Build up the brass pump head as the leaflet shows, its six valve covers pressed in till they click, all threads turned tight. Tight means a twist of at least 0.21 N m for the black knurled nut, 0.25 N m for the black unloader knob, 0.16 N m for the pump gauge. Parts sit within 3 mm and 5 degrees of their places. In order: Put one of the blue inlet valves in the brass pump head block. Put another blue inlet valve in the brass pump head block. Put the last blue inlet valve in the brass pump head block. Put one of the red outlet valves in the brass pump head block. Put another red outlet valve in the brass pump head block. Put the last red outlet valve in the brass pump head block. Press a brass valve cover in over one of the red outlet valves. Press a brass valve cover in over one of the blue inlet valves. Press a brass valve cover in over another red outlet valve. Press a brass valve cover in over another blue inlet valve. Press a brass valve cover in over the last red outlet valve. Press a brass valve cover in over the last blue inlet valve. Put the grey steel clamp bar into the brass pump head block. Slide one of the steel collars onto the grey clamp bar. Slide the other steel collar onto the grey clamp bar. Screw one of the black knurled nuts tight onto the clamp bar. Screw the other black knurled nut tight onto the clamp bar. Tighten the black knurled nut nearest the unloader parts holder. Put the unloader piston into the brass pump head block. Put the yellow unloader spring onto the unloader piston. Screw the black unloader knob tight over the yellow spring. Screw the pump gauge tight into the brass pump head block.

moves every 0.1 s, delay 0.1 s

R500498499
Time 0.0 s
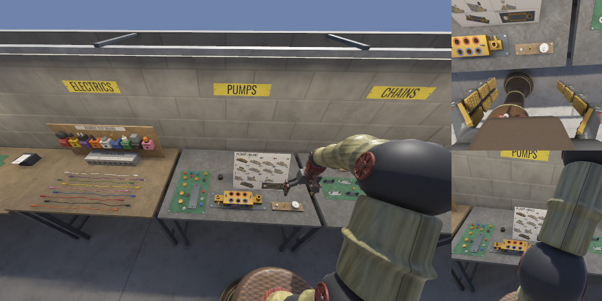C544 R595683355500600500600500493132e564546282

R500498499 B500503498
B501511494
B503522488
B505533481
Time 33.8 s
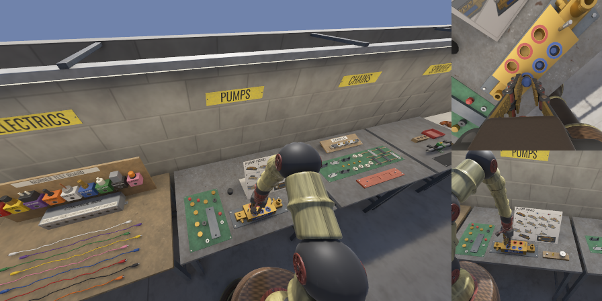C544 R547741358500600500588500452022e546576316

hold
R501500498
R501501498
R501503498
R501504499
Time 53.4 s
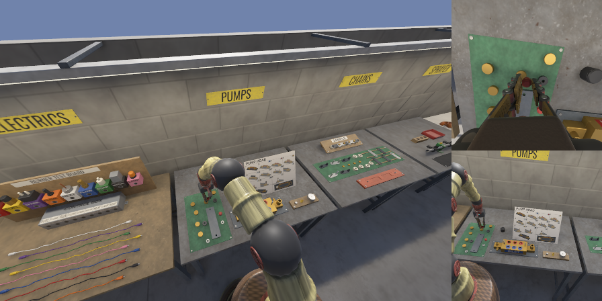C544 R473746385499600500590501544022e504597323

R556491492
R556490492
R557490492
R556490492
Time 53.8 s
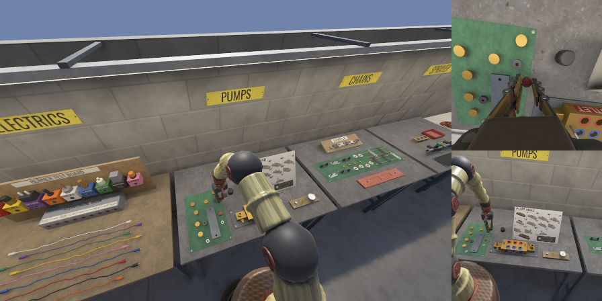C544 R495743382499600500590501544022e517589322

R557490492
R556490492
R556490492
R556490491
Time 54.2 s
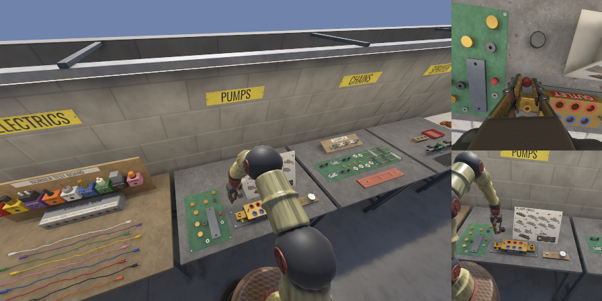C544 R517740379499600500590501544022e530583321

R557489492
R557490492
R557491492
R555493492
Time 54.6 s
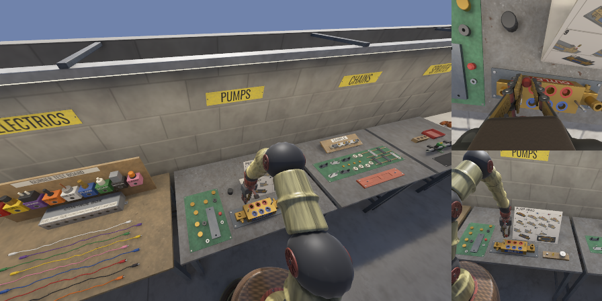C544 R540736376499600500590501544022e543578319

R548501493
R537509495
R521514497
R507513499
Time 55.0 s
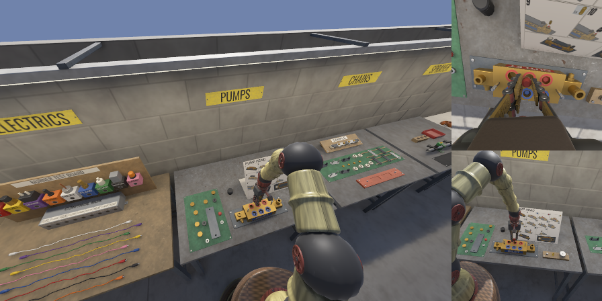C544 R554739374499600500590501544022e551580320

R500507499
R499501499
hold
hold
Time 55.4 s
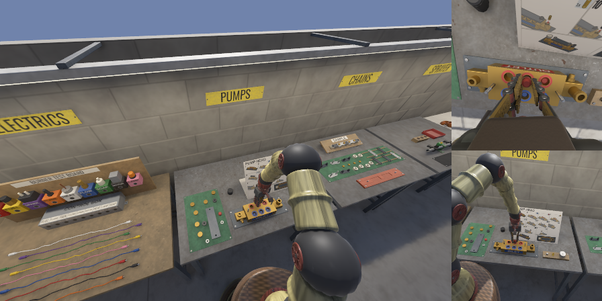C544 R555742373500600500590500544022e551581320

hold
hold
hold
R501499500
hold
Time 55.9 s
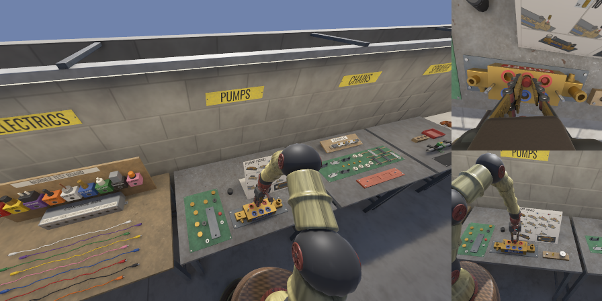C544 R555742374500600500590500544022e551582321

hold
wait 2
R501500498
R501502498
R501503498
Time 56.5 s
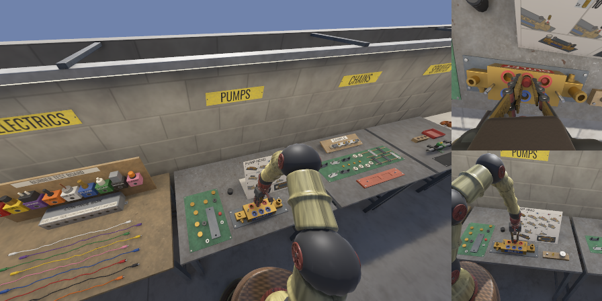C544 R555742374500600500590500544022e551582321

R501503499
R501504499
R501504499
R501504498
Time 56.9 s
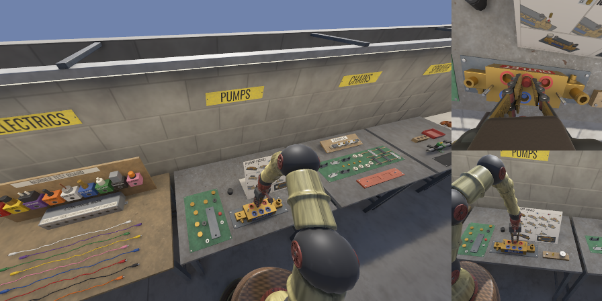C544 R555745374500600500590500544022e551584322

R501503498
hold
hold
hold
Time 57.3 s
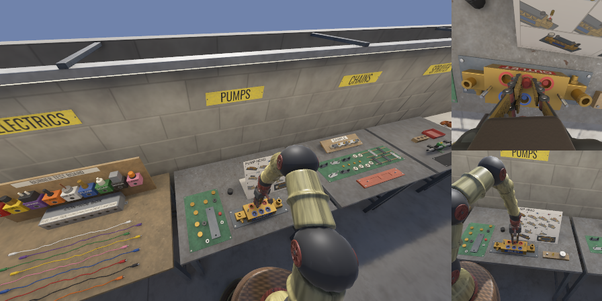C544 R555746374500600500590500544022e552585322

hold
R501498499500500500510
R501498499500500500509
hold
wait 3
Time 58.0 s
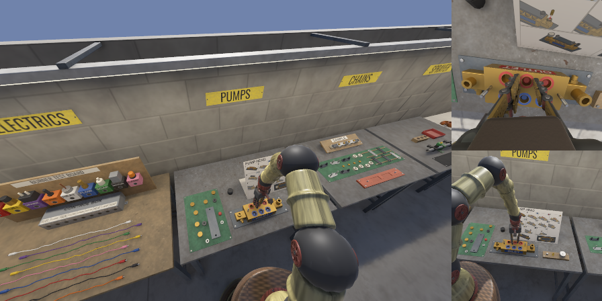C544 R555746374500600500590500544031e552585322

hold
hold
R501490499
R500479498
R496464498
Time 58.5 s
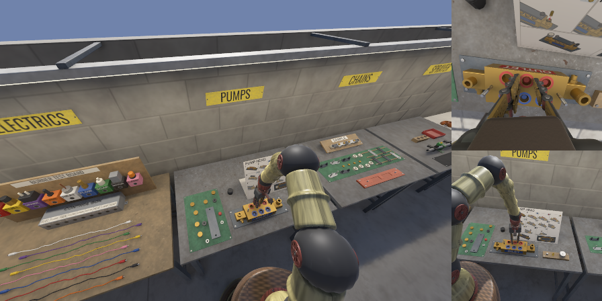C544 R555742374500600500590500544031e551582320

R488457495500501500500
R471465495500503500500
R454483491499504500500
R444501489499504500500
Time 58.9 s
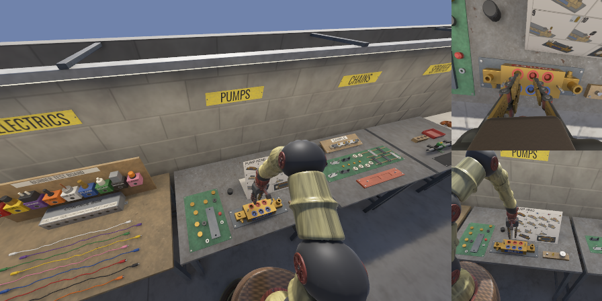C544 R544730372500600500591500541031e544573315

R442510490500504500500
R443514489500504501500
R444514489500504501500
R445513489500504501500
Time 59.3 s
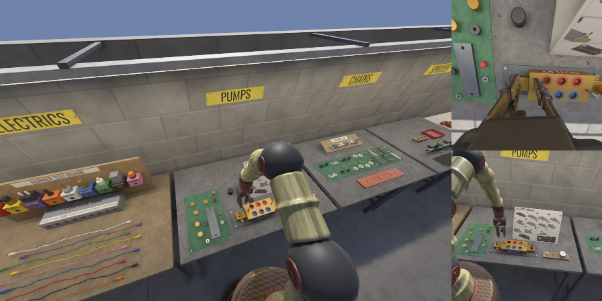C544 R522735368501600500593499536031e531576314

R444514488500504501500
R444515488500504501500
R446517489500504501500
R455521491500504502500
